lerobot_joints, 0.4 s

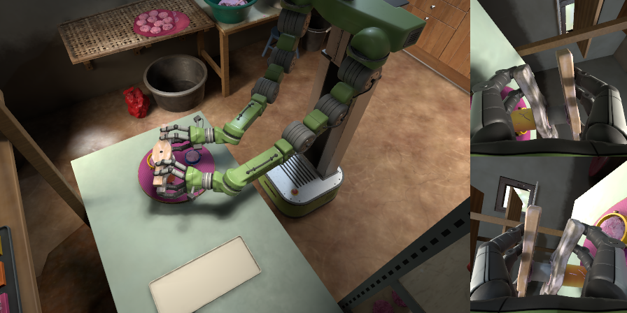R joints -31 27 32 42 81 67 43, 778 -17 173, 91 -41 -3, -13 -22 -97, 76, tips 20 -40 146, 18 52 146, -18 43 147, -18 -49 146. L joints 8 36 31 27 97 -48 94, 862 139 172, 84 -55 -2, -13 -23 96, 76, tips 19 40 146, 18 -52 146, -18 -42 146, -18 50 146. Torso joints 579. Base. Camera 921 764 1071, -30 -52 -80, -87 49 0
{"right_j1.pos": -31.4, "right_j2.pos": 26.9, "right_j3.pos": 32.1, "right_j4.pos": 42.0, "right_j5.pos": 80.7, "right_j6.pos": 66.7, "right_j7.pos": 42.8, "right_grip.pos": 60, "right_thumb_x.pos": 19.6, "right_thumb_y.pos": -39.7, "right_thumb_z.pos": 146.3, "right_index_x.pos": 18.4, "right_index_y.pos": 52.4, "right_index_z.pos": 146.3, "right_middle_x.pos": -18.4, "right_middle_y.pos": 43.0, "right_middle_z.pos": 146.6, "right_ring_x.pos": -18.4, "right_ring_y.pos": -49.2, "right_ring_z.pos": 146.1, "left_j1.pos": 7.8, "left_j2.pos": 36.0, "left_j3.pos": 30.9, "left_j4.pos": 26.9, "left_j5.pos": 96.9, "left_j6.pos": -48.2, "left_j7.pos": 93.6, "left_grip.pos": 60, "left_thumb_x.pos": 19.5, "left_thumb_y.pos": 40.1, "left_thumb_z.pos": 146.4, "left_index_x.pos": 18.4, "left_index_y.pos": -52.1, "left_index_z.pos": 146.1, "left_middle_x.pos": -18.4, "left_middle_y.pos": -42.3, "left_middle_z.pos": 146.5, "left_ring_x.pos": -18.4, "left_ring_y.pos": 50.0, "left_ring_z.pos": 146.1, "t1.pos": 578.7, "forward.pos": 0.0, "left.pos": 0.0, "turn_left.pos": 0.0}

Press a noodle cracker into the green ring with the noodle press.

{"right_j1.pos": -31.7, "right_j2.pos": 35.1, "right_j3.pos": 27.7, "right_j4.pos": 34.2, "right_j5.pos": 79.1, "right_j6.pos": 66.3, "right_j7.pos": 38.1, "right_grip.pos": 48, "right_thumb_x.pos": 18.5, "right_thumb_y.pos": -22.9, "right_thumb_z.pos": 143.3, "right_index_x.pos": 19.4, "right_index_y.pos": 6.7, "right_index_z.pos": 137.2, "right_middle_x.pos": -17.4, "right_middle_y.pos": 8.8, "right_middle_z.pos": 138.5, "right_ring_x.pos": -17.4, "right_ring_y.pos": -6.4, "right_ring_z.pos": 137.1, "left_j1.pos": 7.7, "left_j2.pos": 41.5, "left_j3.pos": 24.8, "left_j4.pos": 26.4, "left_j5.pos": 96.9, "left_j6.pos": -48.1, "left_j7.pos": 83.8, "left_grip.pos": 49, "left_thumb_x.pos": 18.4, "left_thumb_y.pos": 22.7, "left_thumb_z.pos": 143.3, "left_index_x.pos": 18.4, "left_index_y.pos": -5.9, "left_index_z.pos": 137.0, "left_middle_x.pos": -18.4, "left_middle_y.pos": -6.5, "left_middle_z.pos": 137.6, "left_ring_x.pos": -18.4, "left_ring_y.pos": 6.5, "left_ring_z.pos": 137.5, "t1.pos": 578.8, "forward.pos": 0.1, "left.pos": 0.0, "turn_left.pos": 0.0}
